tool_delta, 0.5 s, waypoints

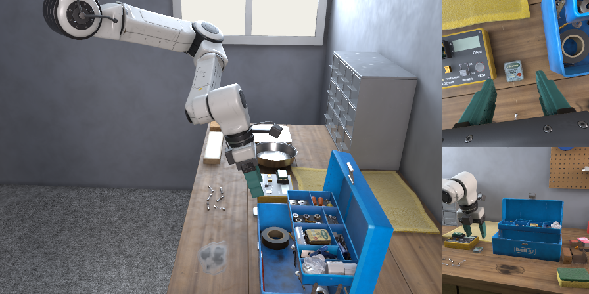R 91 486 870, 32 95 -2, -6 0 -100, 59. Camera 575, 0 40 92, 100 0 0

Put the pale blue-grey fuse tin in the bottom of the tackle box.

R501498504500500500500
